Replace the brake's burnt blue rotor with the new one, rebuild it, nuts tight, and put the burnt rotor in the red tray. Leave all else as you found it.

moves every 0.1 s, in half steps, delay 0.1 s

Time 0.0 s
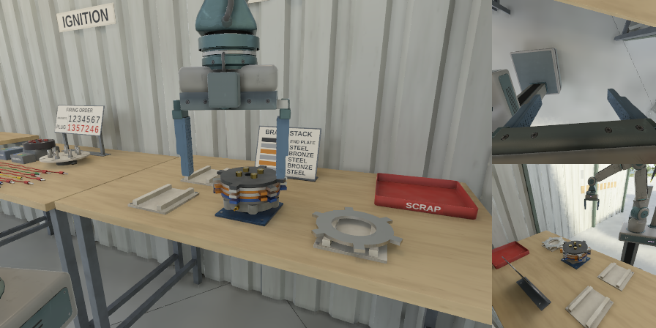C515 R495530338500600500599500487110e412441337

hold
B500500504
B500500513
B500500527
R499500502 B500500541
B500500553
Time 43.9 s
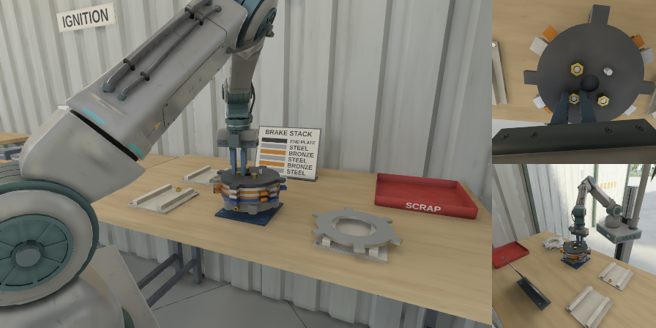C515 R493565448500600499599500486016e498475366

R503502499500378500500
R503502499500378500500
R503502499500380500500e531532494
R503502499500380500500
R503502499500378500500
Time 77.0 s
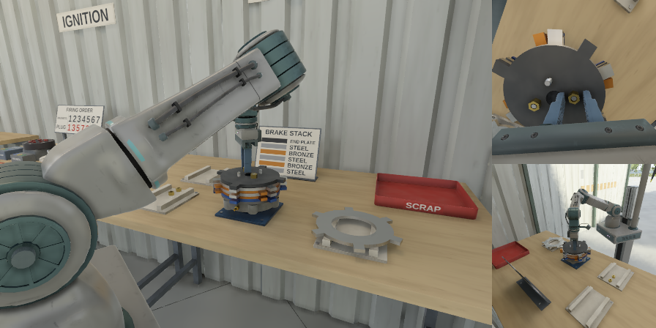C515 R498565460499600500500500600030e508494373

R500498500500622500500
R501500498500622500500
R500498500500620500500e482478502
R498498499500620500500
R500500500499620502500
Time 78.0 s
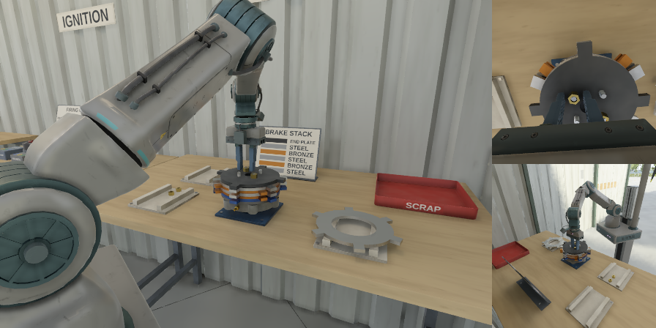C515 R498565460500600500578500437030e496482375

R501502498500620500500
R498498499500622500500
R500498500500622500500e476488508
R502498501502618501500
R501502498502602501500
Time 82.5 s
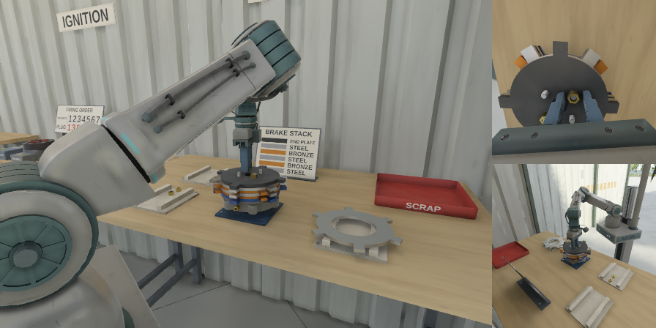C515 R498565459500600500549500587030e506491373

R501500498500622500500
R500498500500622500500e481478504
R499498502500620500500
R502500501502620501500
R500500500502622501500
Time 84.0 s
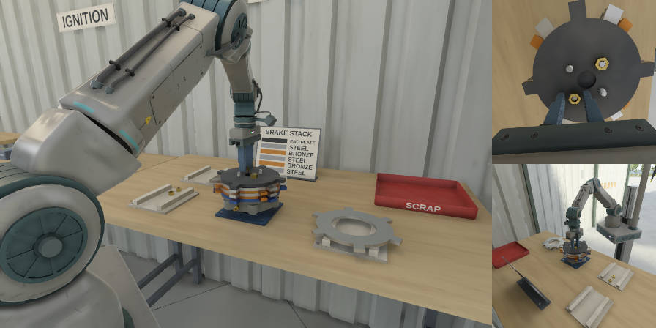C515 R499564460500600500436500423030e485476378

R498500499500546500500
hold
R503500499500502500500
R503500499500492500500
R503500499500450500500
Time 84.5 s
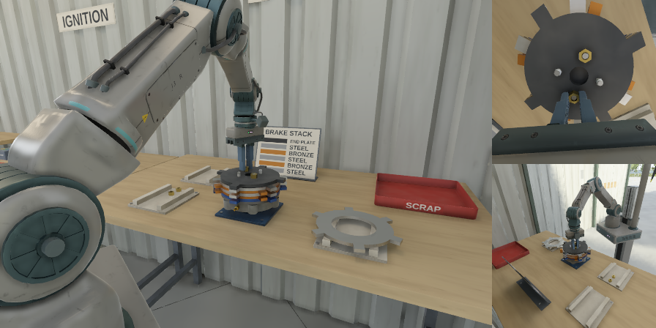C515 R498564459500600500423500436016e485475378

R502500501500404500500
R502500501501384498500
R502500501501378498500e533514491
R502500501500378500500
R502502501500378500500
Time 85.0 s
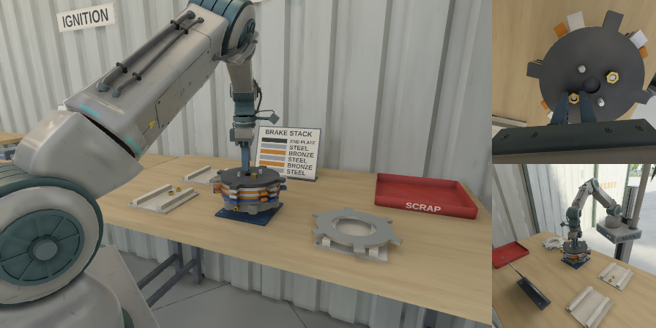C515 R498564459500600499513500401016e491479376

R502502501501378498500
R502502501500378500500e532522492
R502502501500378500500
R502502501502378501500
R502502501502378501500e528524495
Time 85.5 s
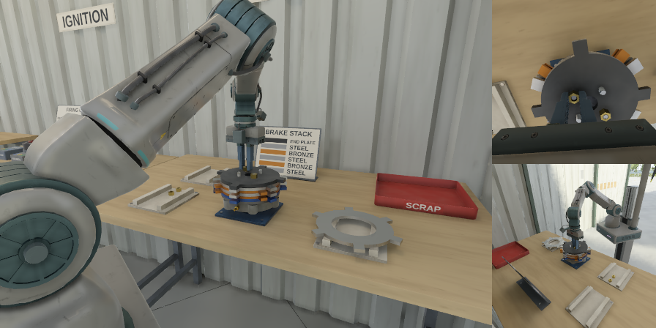C515 R498564459500600499595500469016e499483374

R502502501501378498500
R502502501501378498500
R502502501500378500500e525526495
R502502501500380500500
R502502501500380500500
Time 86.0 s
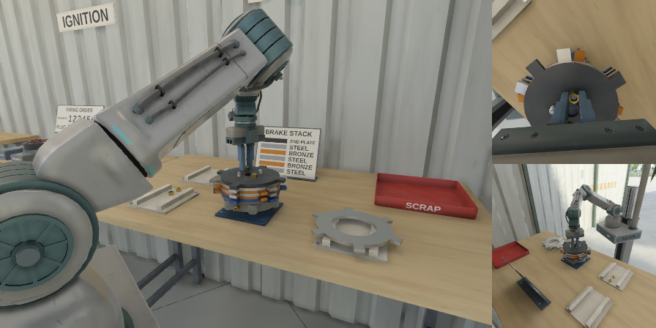C515 R498564459500600499569500573016e505489373

R502502501500378500500e521528497
R500502500502378501500
R500502500502378501500
R500502500500380500500e516526498
R500502500501380498500
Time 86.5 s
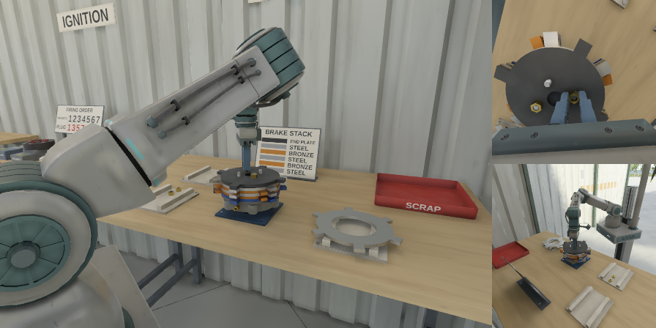C515 R498564460500600500475500597016e509494373

R501504498501386498500
R501504498500428500500
R501504498500474500500e507512500
R501504498500496500500
hold
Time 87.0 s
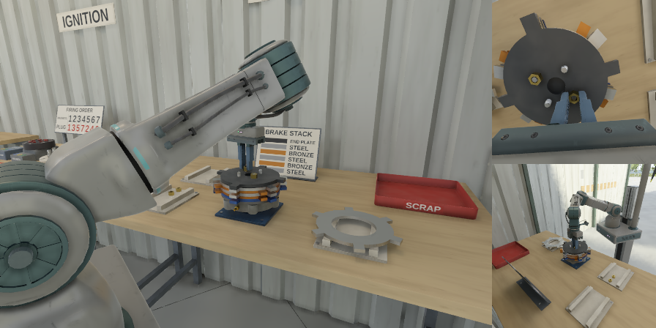C515 R498564460500600500421500561016e511499373

R501504498500510500514
R501504498500550500500
R500502500500596500500
R497496501499618502500e486480503
R497498501499620502500
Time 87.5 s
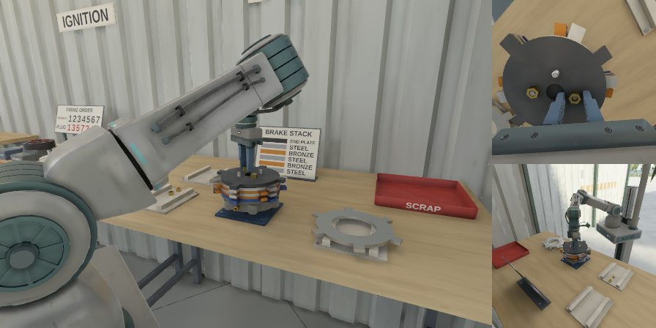C515 R498564459500600500468500595030e509496373

R500500500500620500500
R500500500500622500500e484476502
R500498500500622500500
R500500500500620500500
R498498499500620500500e482480502
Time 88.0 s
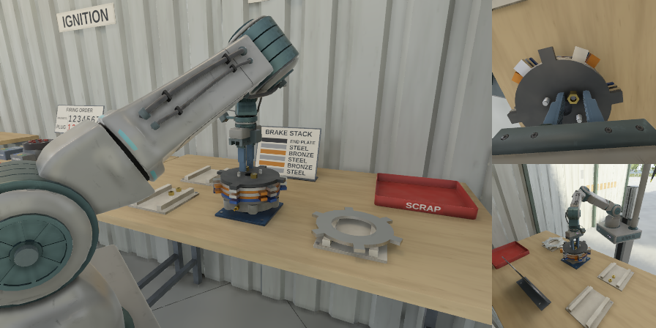C515 R498565460500600500571500570030e504489373

R500498500500622500500
R502500501500622500500
R500498500500620500500
R498498499499620502500e481482504
R501500498501620503500
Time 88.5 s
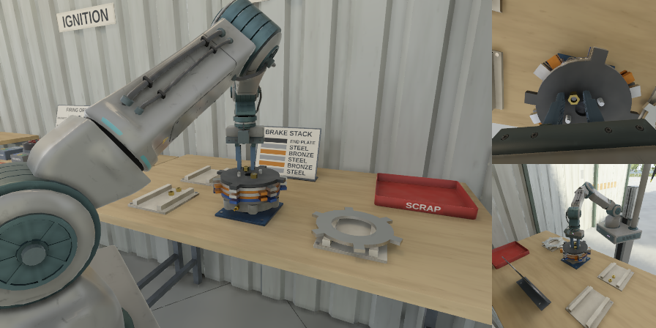C515 R498564459500600500594500466030e498483374

R500500500500620500500
R498498499500622500500
R499498502500622500500e475484505
R503500499500620500500
R500500500500620500500
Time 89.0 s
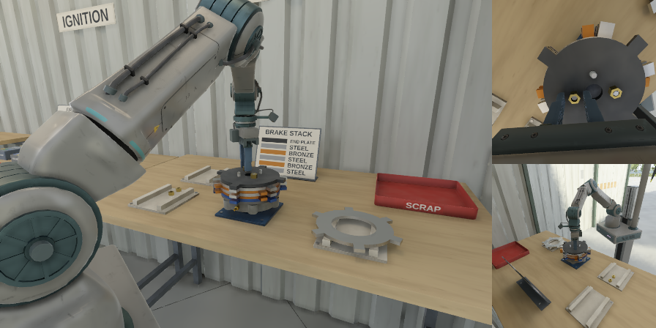C515 R499564459500600500510500400030e491479376

R498500499500620500500
R500500500500620500500e476490508
R502500501500618500500
R500500500500604500500
R498498499500582500470
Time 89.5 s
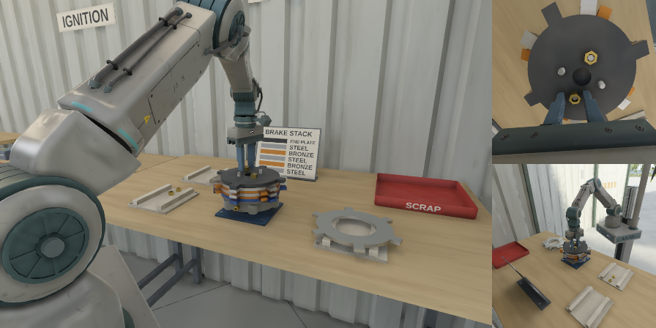C515 R499564460500600500422500437030e485476378

R501498498500546500500
R501500498
R501500498500502500500
R500500500500492500500
R500500500500450500500
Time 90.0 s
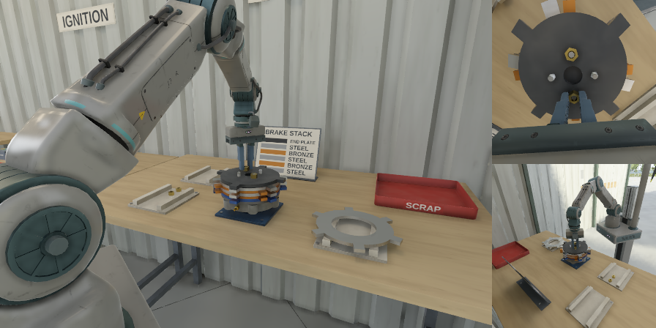C515 R498564459500600500408500461016e482475379

R501500498500404500500e528510490
R503500499500384500500
R503500499500380500500
R503500499500378500500
R503500499500378500500e533516491
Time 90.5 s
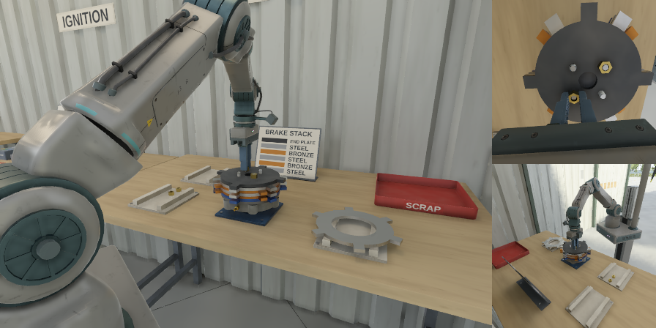C515 R498564459500600499485499401016e489478377

R503500499500380500500
R502500501502380501500
R502502501500380500500e530520491
R502502501501380498500
R503502502502378501500
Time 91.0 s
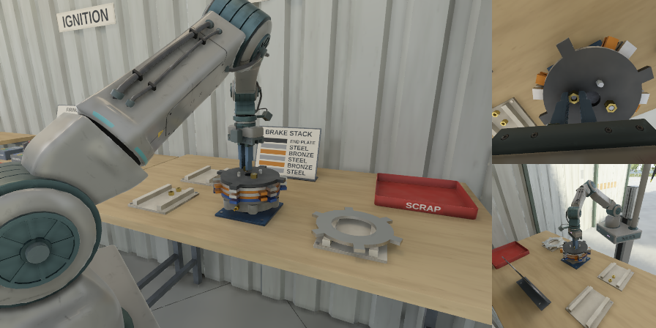C515 R498564459500600500583500444016e497482374

R503502502500378500500
R503502502501380498500e528524495
R502502501501380498500
R502502501500378500500
R502502501500378500500e522526496
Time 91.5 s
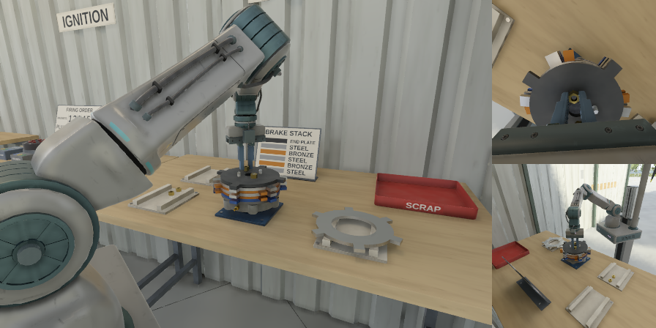C515 R498564459500600499586500551016e503488373

R502502501502380501500
R502502501502380501500
R503502499501380498500e519526496
R503502499501378498500
R503502499500378500500
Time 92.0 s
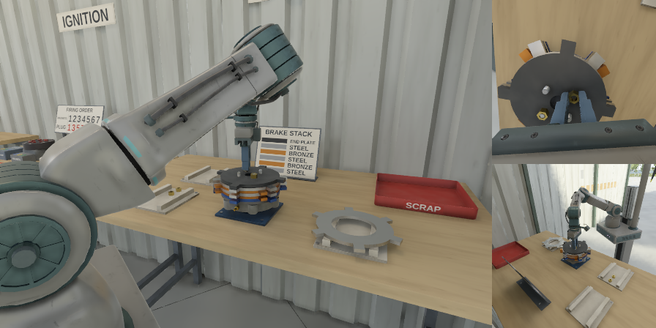C515 R498564460500600500492500600016e509495373

R503502499500388500500
R503502499500430500500e511516498
R501502498500474500500
hold
hold
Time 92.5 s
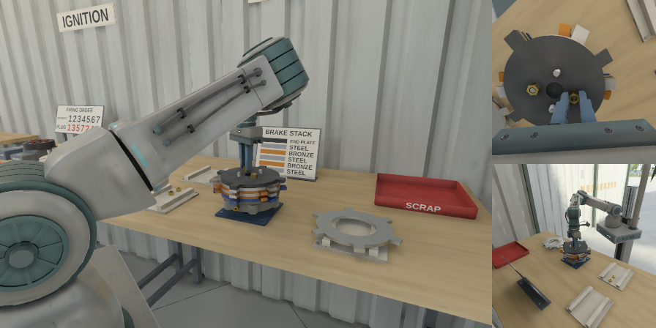C515 R498564460500600500441500581016e510498373

R501502498500500500514
hold
R501502498500502500500
R500502500
R500500500500510500500
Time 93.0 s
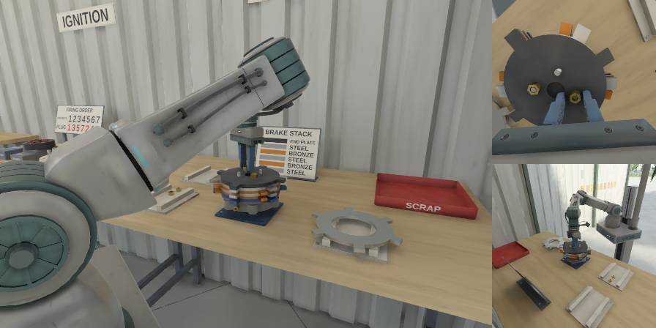C515 R499564459500600500441500581030e511498373

R500500500500550500500
R498500499500594500500e490482501
R497500501500616500500
R500498500500620500500
R500498500500622500500e484478502
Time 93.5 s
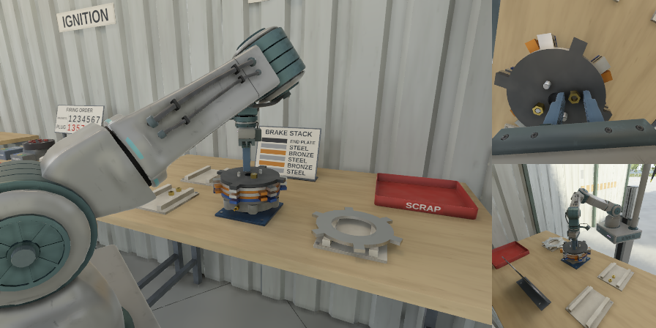C515 R499564459500600500507500600030e509494373

R500498500500622500500
R500500500500620500500
R500498500500620500500e482480502
R500498500500622500500
R500500500500622500500
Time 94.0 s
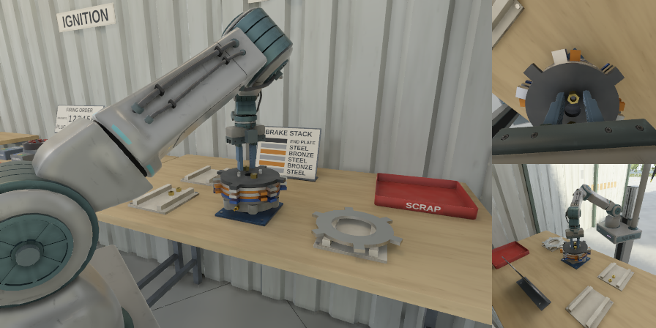C515 R499564459500600500597500526030e502487374

R497500501502620501500
R498500499502620501500e479480503
R501498498499620502500
R500498500499620502500
R499500502500622500500
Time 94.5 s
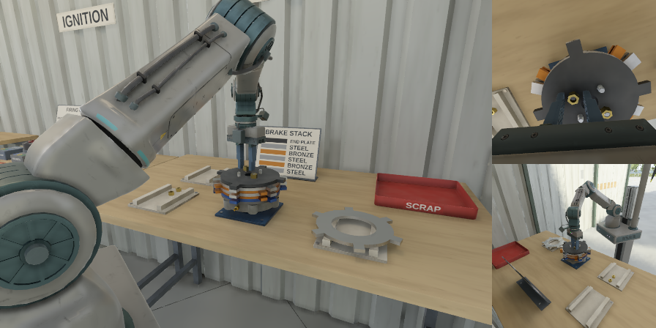C515 R499564459500600500565500424030e495481375

R500500500500622500500e477484506
R500500500500620500500
R501500498500620500500
R498498499500620500500
R498498499500620500500e474488507
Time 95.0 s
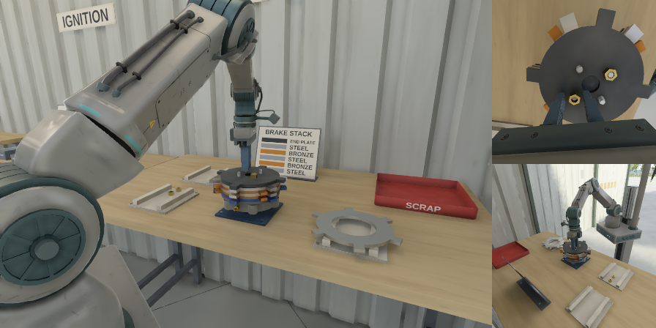C515 R498564459500600500460500408030e488477377

R500498500500622500500
R500500500502618501500
R499500502502602501500
R500500500500582500470
R502500501500546500500
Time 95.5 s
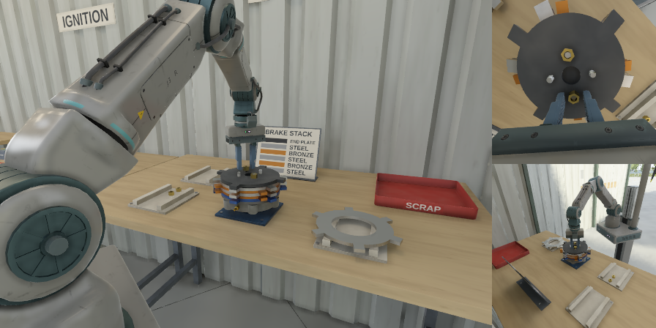C515 R498564459500600500401500483019e481474379

R500500500500516500500
hold
R500500500500492500500
R500500500500448500500e519506493
R501500498500404500500
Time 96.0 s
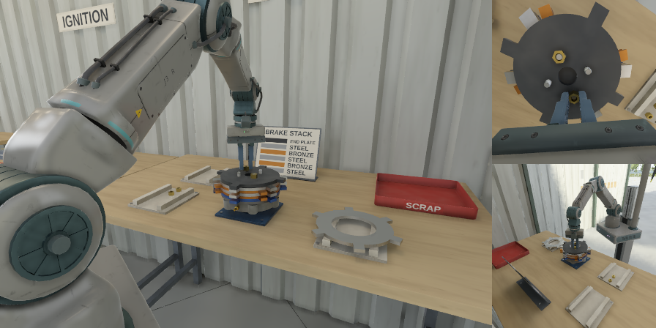C515 R498564459500600500403500475016e482474379

R501500498500384500500
R503500499500380500500
R503500499500378500500e533514491
R503500499501378498500
R503500499501380498500
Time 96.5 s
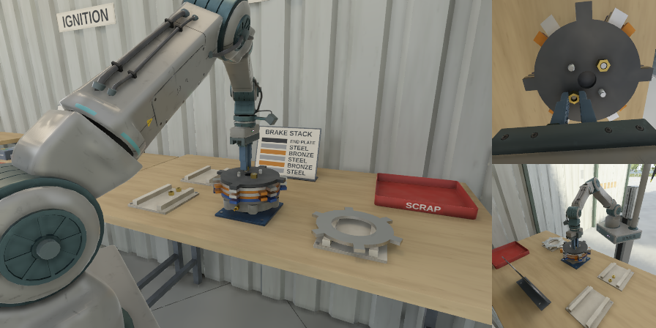C515 R498564459500600500479500402016e489477376

R503500499501380498500e532518492
R502500501500380500500
R502500501500380500500
R502500501501378498500
R502500501503378499500e532520492
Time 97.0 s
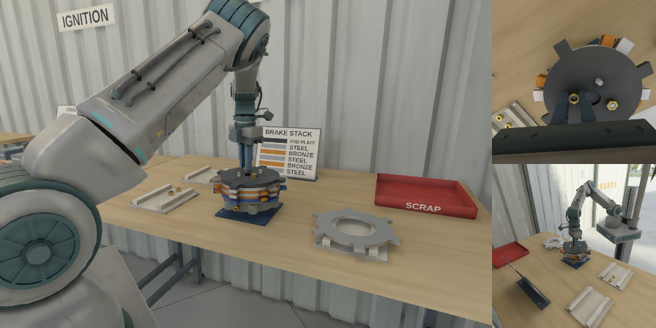C515 R498564459500600499579500439016e496482375

R503500502500380500500
R503500502500380500500
R502502501503378499500e526522493
R502502501503378499500
R502502501500380500500
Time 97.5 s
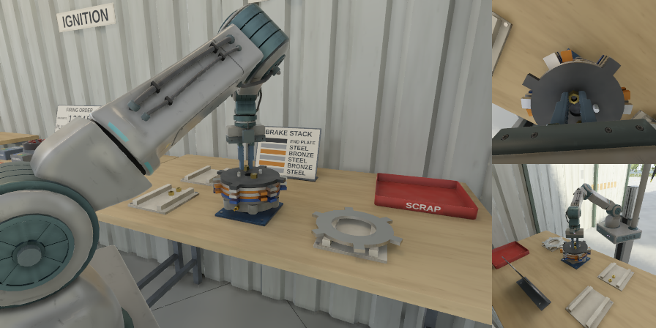C515 R498564459500600500589500545016e503488373

R502502501500382500500e521526497
R502502501500396500500
R503502499500416500500
R503502499501450498500
hold
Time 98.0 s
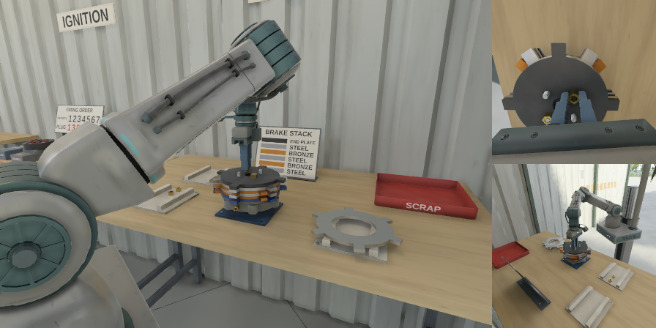C515 R498564459500600500527500596016e507492373

R502502501500498500500
hold
hold
R503502499500452500500e511514498
R503500499500404500500
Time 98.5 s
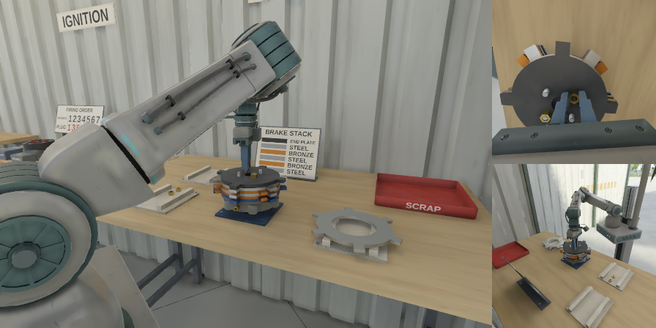C515 R498564459500600500512500599016e508493373

R503500499500400500500
R503500499501420498500
R501494498501454498500e508508496
R498486499500486500500
R483474503500512500500
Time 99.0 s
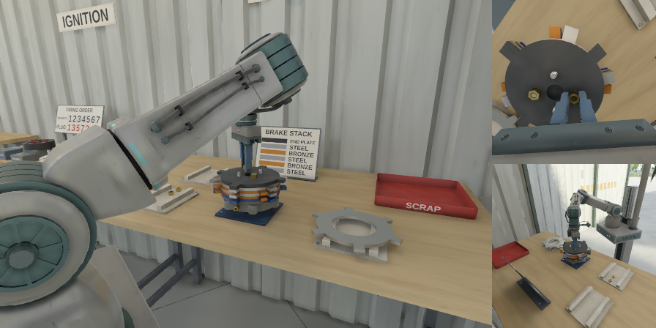C515 R498562459500600500455500589016e510496372

R461464508500534500500
R421474514500566500500
R387492521499596502500e445472535
R372508525499610502500e437480544
R371516527499614502500e431484545
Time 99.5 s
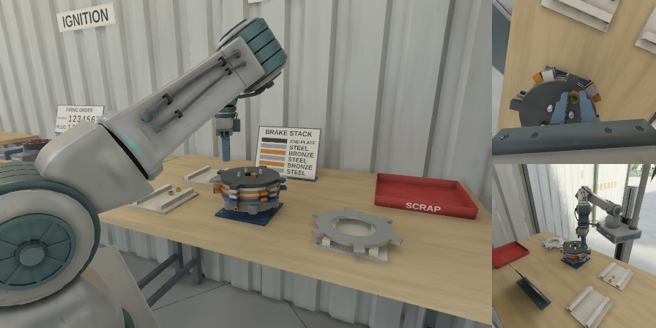C515 R480557463500600500510500600016e502490376

R378530524500616500500e428488546
R382542522500616500500e427496545
R386554522499616502500e427506545
R389562522499616502500e426516546
R393572520500616500500e424522545
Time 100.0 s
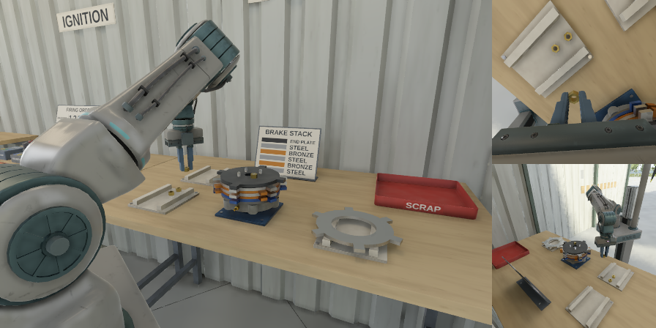C515 R447568469500600499592500539016e482488389

R403578519500610500500
R431580514502586501500
R464578507502560501500
R489560502502536501500
R497540501500518500500
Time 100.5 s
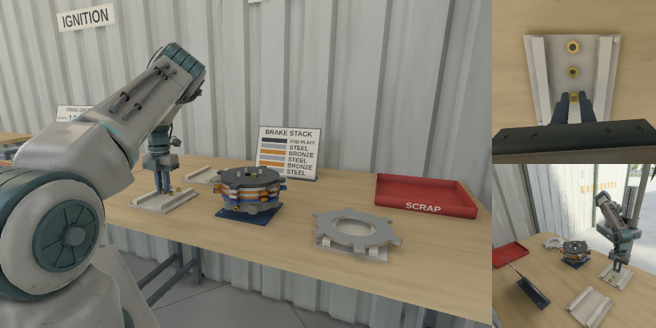C515 R429590472500600500592500461016e464497400

R500518500
R501504498500502500500
hold
hold
R501504498500500500514
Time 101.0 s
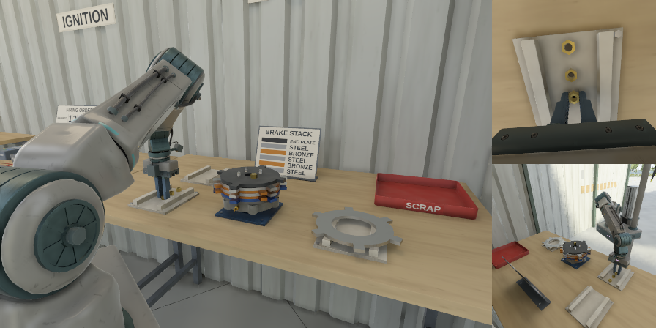C515 R429592472500600500590500457016e464498400

hold
hold
hold
R503484499500504500500
R503460499500512500500
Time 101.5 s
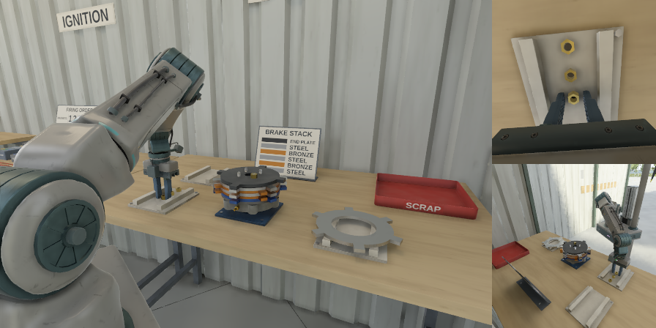C515 R429592472500600500590500456030e464497400

R516434494500528500500e511462481
R543418483500550500500
R571418473500568500500
R591430462500578500500
R600442459499582502500
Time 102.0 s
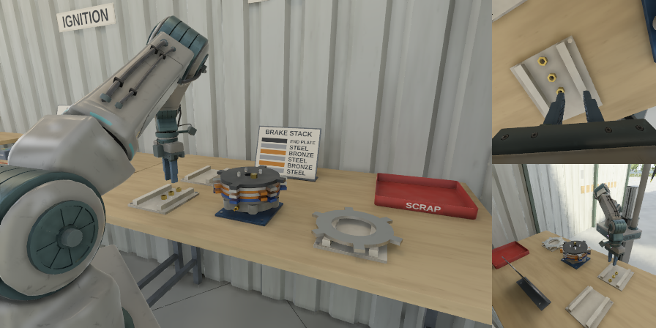C515 R442573467500600500558500419030e470482390

R604446459499584502500e536444442
R606450458500584500500e531450444
R606454458498582499500
R608462457497580501500
R613472458499578502500
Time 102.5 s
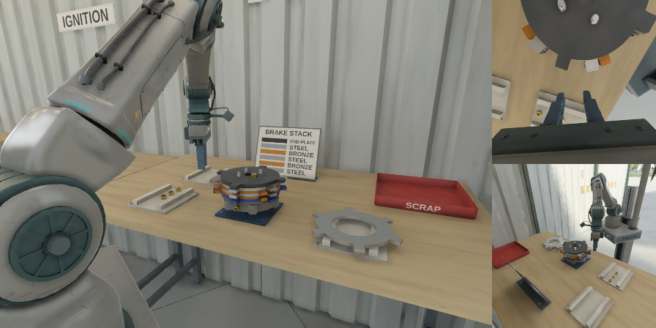C515 R471560456500600500485500401030e478468375

R615482454500576500500
R615490454500572500500
R606504458500568500500e528492473
R594518464498562499500e528502483
R567528475498548499500
